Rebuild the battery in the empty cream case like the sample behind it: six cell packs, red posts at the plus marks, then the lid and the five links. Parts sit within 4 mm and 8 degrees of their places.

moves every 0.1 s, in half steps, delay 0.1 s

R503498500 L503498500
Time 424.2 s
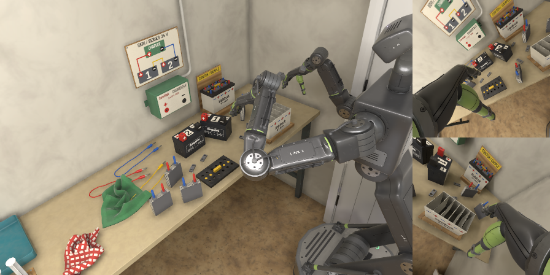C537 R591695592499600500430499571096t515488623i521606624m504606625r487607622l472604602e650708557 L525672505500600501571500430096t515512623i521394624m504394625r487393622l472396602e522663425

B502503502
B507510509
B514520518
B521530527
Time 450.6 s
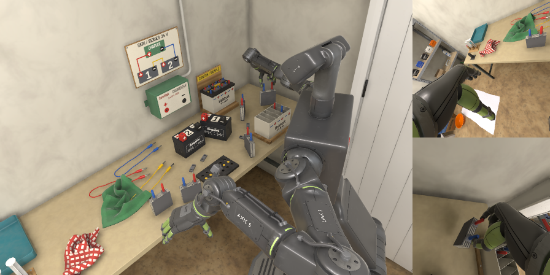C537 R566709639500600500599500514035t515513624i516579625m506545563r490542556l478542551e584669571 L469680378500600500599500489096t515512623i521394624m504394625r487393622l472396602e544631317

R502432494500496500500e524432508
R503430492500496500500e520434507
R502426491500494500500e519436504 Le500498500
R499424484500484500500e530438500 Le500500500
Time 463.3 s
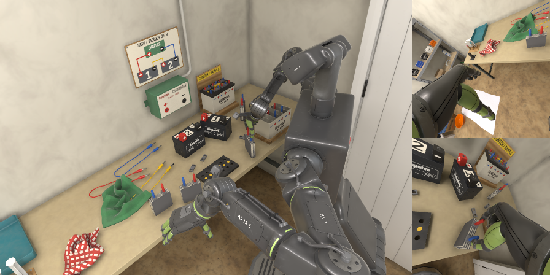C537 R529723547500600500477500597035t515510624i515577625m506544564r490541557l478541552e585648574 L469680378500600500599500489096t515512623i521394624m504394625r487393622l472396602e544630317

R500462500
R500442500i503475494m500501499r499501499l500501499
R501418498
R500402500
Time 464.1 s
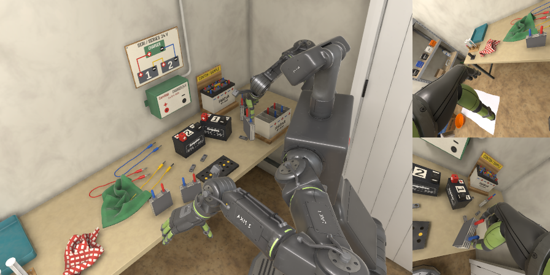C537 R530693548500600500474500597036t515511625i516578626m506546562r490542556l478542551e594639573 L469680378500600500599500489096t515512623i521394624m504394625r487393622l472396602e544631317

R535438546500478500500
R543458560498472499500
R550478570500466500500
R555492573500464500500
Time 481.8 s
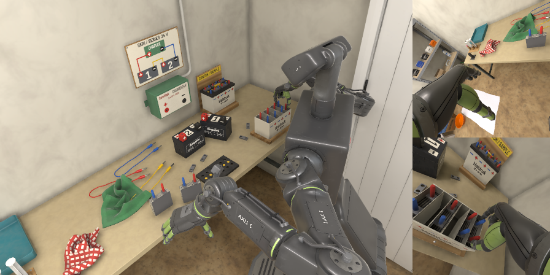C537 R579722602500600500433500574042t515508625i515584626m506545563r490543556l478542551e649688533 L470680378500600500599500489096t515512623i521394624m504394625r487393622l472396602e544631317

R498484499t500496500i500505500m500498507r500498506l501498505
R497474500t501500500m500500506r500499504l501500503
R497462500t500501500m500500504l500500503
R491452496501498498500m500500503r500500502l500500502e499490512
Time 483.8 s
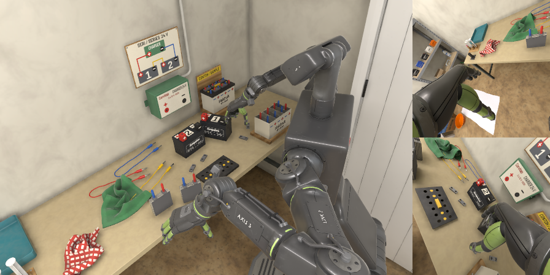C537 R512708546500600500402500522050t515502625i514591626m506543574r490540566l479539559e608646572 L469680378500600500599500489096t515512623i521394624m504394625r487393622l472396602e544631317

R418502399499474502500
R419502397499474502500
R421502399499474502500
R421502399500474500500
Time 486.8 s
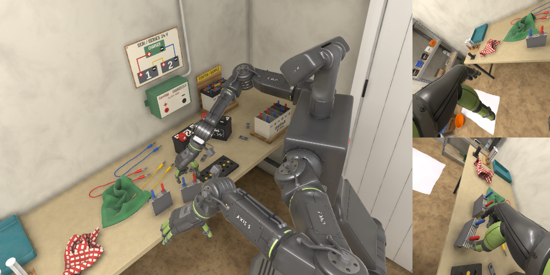C537 R458723476500600500408500461045t515505625i515587626m506544575r490540567l478539560e526646540 L469680378500600500599500489096t515512623i521394624m504394625r487393622l472396602e544631317

hold
hold
R506496502
R508496503
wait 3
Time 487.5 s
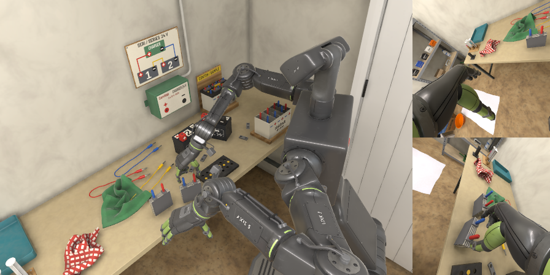C537 R458722476500600500408500461045t515505625i515587626m506544575r490540567l478539560e526645541 L469680378500600500599500489096t515512623i521394624m504394625r487393622l472396602e544631317

Rt500504500i500497500
hold
Ri500496500
Rt500503500i500497500
Rt500503500i500496500
Rt500503500i500496500
Rt500503500i500501500
Rt500503500
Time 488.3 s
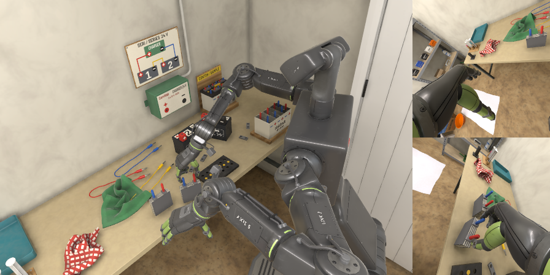C537 R458722476500600500408500461037t515512625i515583626m506544575r490540567l478539560e526645541 L469680378500600500599500489096t515512623i521394624m504394625r487393622l472396602e544631317

Rt500502500i500496500m500500499r500500499l501500499
Rt500506499i500491499m500500497r500500497l501500498
Rt500509499i500489499l501500497
Rm500500497r500500497
Rt500511499i501489499m500500497r500500497l501500497
Rm500500497r500500497
R503498502m500500497r500500497l500500498
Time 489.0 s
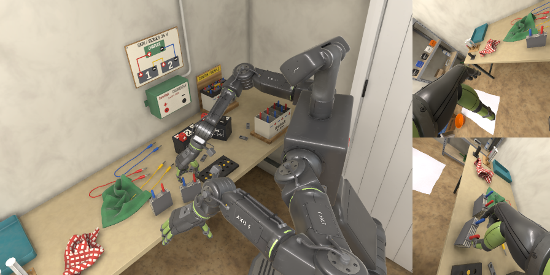C537 R458722476500600500408500461035t515513624i515581625m506544570r490540562l479539556e526645541 L469680378500600500599500489096t515512623i521394624m504394625r487393622l472396602e544631317

Rm500500497r500500497l500500498
hold
Rt501517498i502482498m500500497r500501498l500501498
Rt502524496i503475496
Rt501524495i502474495m500501498r500501498l500501499
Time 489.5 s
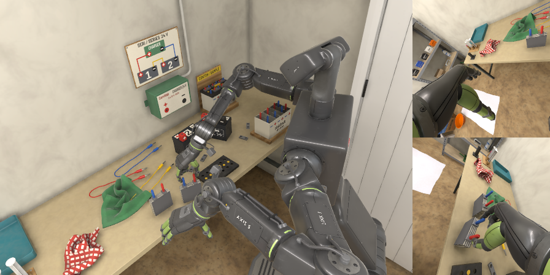C537 R458722476500600500408500461034t515514624i515581625m506544566r490540559l479539553e526646541 L469680378500600500599500489096t515512623i521394624m504394625r487393622l472396602e544631317

R504496501t501525495m500501498r500501499l500501499
R504490501i502473495r499501499
R502482501r499501499l500501499
R502466501
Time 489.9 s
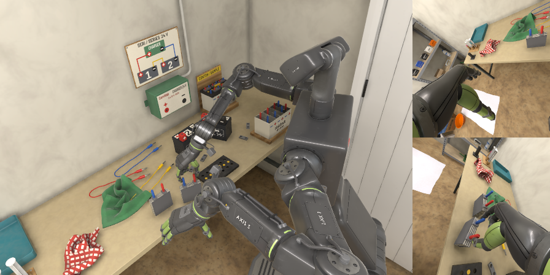C537 R459722476500600500408500461034t515514624i514581625m506545563r490541557l478541552e526645541 L469680378500600500599500489096t515512623i521394624m504394625r487393622l472396602e544631317

R501446498
R501422498r500501499e507452500
R502404501e512442501
R503392502e518438503
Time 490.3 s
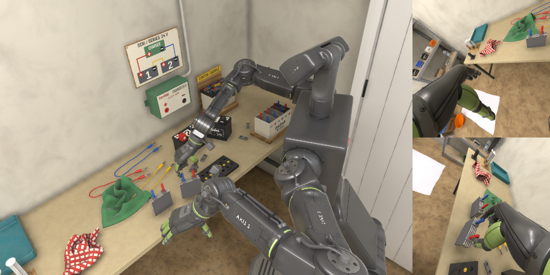C537 R458713476500600500408500461034t515514624i515581625m506545563r490542556l478541551e528640542 L469680378500600500599500489096t515512623i521394624m504394625r487393622l472396602e544631317

R507390508500502500500e521444506
R514394518500504500500e529446512
R523406530500508500500e536454519
R535428546498512499500e544466531
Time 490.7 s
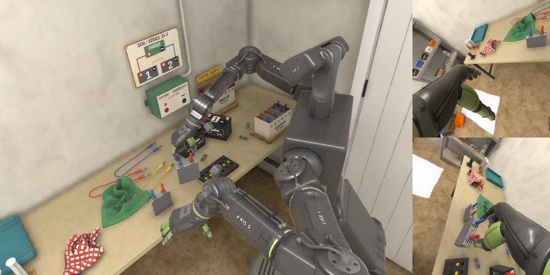C537 R460691478500600500407500463034t515514624i515581625m506545563r490543556l478541551e533627543 L469680378500600500599500489096t515512623i521394624m504394625r487393622l472396602e544631317

R547446560498516499500e557468540
R558466576500520500500
R567480587500524500500
R572490594500526500500
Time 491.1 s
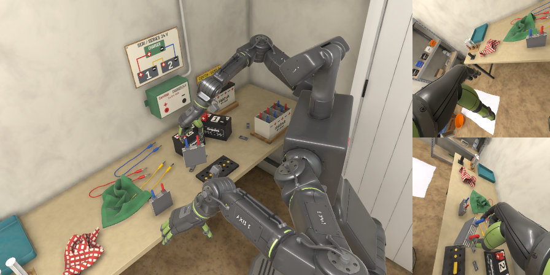C537 R469680490500600500404500474034t515514624i515581625m506545563r490543556l478541551e545621552 L469680378500600500599500489096t515512623i521394624m504394625r487393622l472396602e544631317

R574496598501526498500e593504552
R576498599501526498500e600508547
R576498599500528500500e605520543
R576498599500528500500e607530537
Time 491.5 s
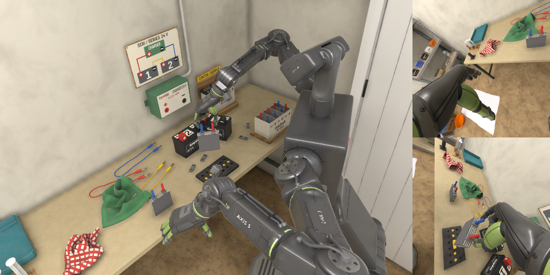C537 R484680511500600500400500493034t515514624i515581625m506545563r490543556l478541551e566622564 L469680378500600500599500489096t515512623i521394624m504394625r487393622l472396602e544631317

R577498600501526498500e608534529
R577496600501526498500
R577498597501528498500
R578498596501528498500
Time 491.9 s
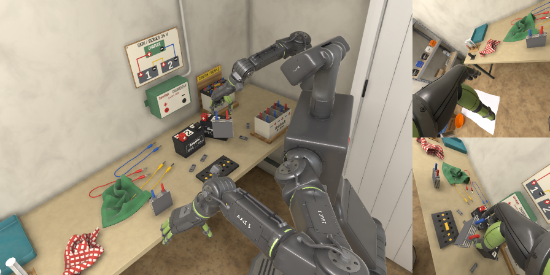C537 R500680533499600499401499514034t515514624i515581625m506545563r490543556l478541551e590631571 L469680378500600500599500489096t515512623i521394624m504394625r487393622l472396602e544631317

R582498591501526498500
R586496589501526498500
R589498584501526498500
R593496579501528498500
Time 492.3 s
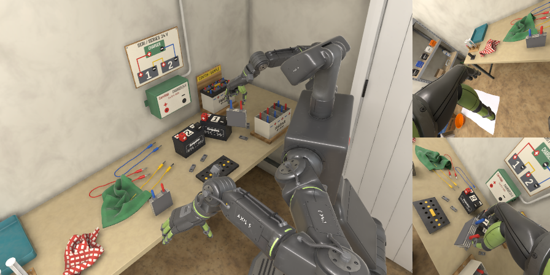C537 R518681553500600499406500534034t515514624i515581625m506545563r490543556l478541551e613645570 L469680378500600500599500489096t515512623i521394624m504394625r487393622l472396602e544631317

R597498577501528498500e579580461
R598496576501526498500
R598498573501526498500
R596498569501526498500
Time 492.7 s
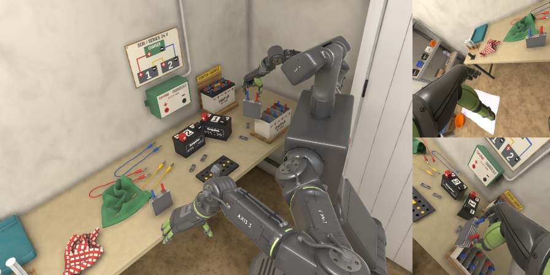C537 R539682570499600499415500552034t515514624i515581625m506545563r490543556l478541551e630663562 L469680378500600500599500489096t515512623i521394624m504394625r487393622l472396602e544631317

R593496567501526498500e540550457
R582494561501524498500e529542464
R569494551501518498500e520526473
R553494539502514497500e517514480
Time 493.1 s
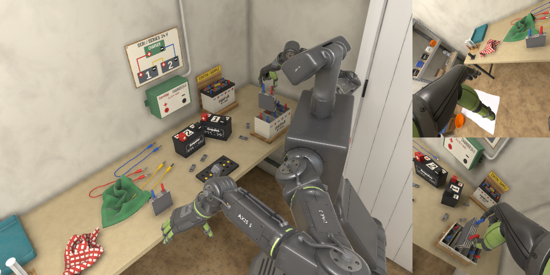C537 R559683584499600499426500567034t515514624i515581625m506545563r490543556l478541551e640674552 L470680378500600500599500489096t515512623i521394624m504394625r487393622l472396602e544631317

R537494528501510498500e510510487
R521494516501506498500
R508494509501504498500
R502494504
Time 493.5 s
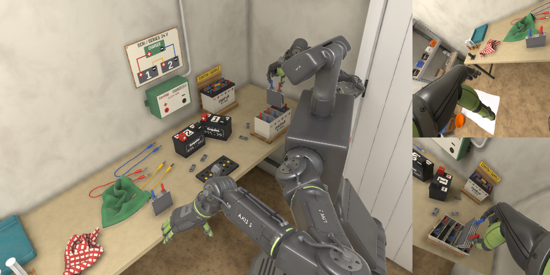C537 R568683591500600500432500573034t515514624i515581625m506545563r490543556l478541551e642677549 L470680378500600500599500489096t515512623i521394624m504394625r487393622l472396602e544631317

hold
hold
hold
hold
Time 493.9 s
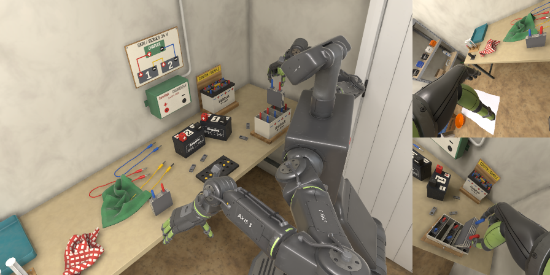C537 R569683592500600500432500574034t515514624i515581625m506545563r490543556l478541551e642677549 L470680378500600500599500489096t515512623i521394624m504394625r487393622l472396602e544631317

hold
R494494495
hold
R495494496
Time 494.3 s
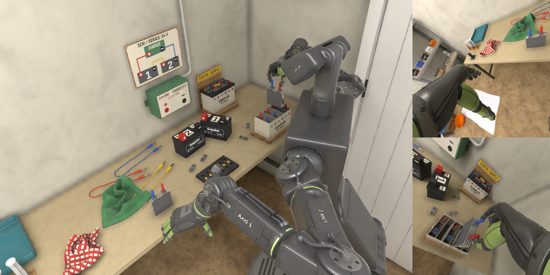C537 R568683592500600500432500574034t515514624i515581625m506545563r490543556l478541551e642677549 L470680378500600500599500489096t515512623i521394624m504394625r487393622l472396602e544631317

hold
Rt500525495r500501500
hold
R500496497
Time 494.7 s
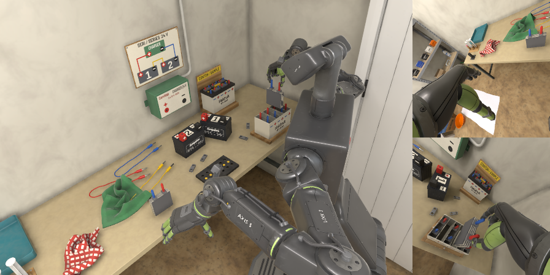C537 R568683591500600500432500574034t515514624i515581625m506545563r490543556l478541551e642676549 L470680378500600500599500489096t515512623i521394624m504394625r487393622l472396602e544631317

R500502497
R500512497
R500524497
R500532497
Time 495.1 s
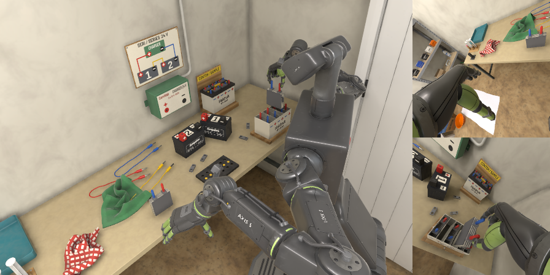C537 R568685591500600500432500574034t514514624i515581625m506545563r490543556l478541551e643677548 L470680378500600500599500489096t515512623i521394624m504394625r487393622l472396602e544631317

R501532498e508518483
R500524500
R498514499502502501500
R497506498
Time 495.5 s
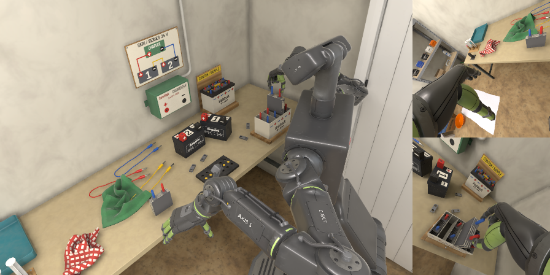C537 R568693591500600500432500574034t514514624i515581625m506545563r490543556l478541551e645680544 L470680378500600500599500489096t515512623i521394624m504394625r487393622l472396602e544631317

R497500498500500500500
hold
hold
R498504499t503525495
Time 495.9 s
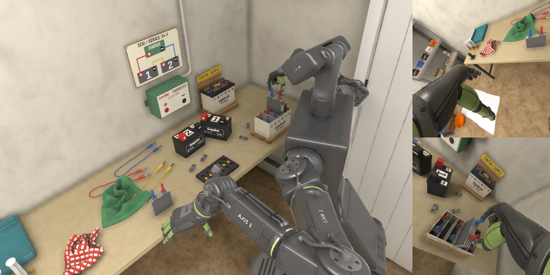C537 R568695591500600500433500574034t514514624i515581625m506545563r490543556l478541551e645680544 L470680378500600500599500489096t515512623i521394624m504394625r487393622l472396602e544631317

R498520499
R498544499e509516482
R497564498e509522474
R498576499e509524472
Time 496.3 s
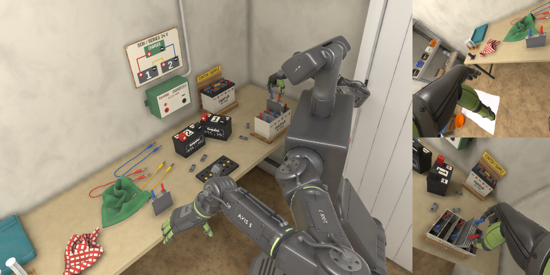C537 R568700591500600500433500574034t515514624i515581625m506545563r490543556l478541551e646682541 L470680378500600500599500489096t515512623i521394624m504394625r487393622l472396602e544631317

R498578499e510520473
R498566499e507518478
R500548497
R498526499
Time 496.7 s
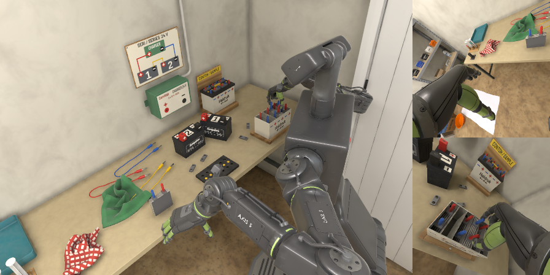C537 R568718591500600500433500574034t515514624i515581625m506545563r490543556l478541551e648687536 L470680378500600500599500489096t515512623i521394624m504394625r487393622l472396602e544631317

R498510499e507490500
hold
hold
hold
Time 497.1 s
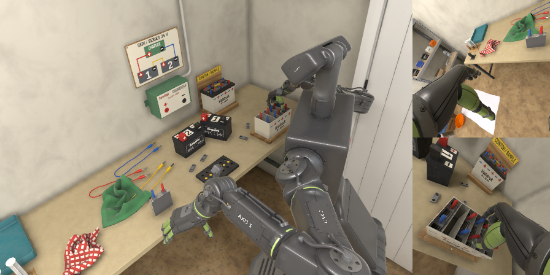C537 R568721591500600500433500574034t515514624i515581625m506545563r490543556l478541551e649686535 L470680378500600500599500489096t515512623i521394624m504394625r487393622l472396602e544631317

R498500499t501519497i502480497
Rt500507500i501493500
R498498499t500499500i500501500
R498496499t500497500i500503500
R498496499t500495500i500504500
R500494500t500488500i500511500m500499505r500498503l500500503
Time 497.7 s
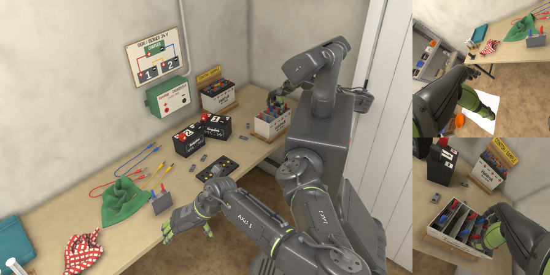C537 R568721591500600500433500574038t514511625i515584626m506545563r490543556l478541551e649686535 L470680378500600500599500489096t515512623i521394624m504394625r487393622l472396602e544631317

R499490502t500491500i500508500m500498507r500499503l500499503
R497484500t501496500i501503500m500499507r500498506l501498506
R497474500m500500506r500499504
R498464499i500499500l500500503
